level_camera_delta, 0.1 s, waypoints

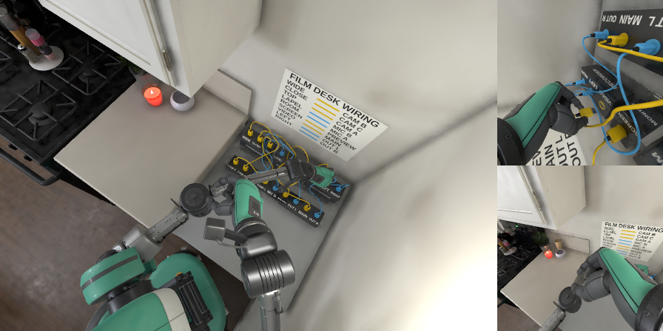R -27 522 137, -61 74 27, 41 0 91, 10, tips 15 29 124, 15 65 126, 6 43 74, -10 40 66, -22 39 59. L 370 911 332, 41 65 63, -78 -11 62, 5, tips 15 -32 124, 16 -61 125, 7 -45 62, -10 -43 56, -22 -42 51. Base. Camera 1028, 8 93 36, 100 -8 0

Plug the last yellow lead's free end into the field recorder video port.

R500501500500500500500t500500500i500500500m500500500r500500500l501500499 L502507500501500500495t504468486i506530485m500500500r500500500l500500500 B500500500
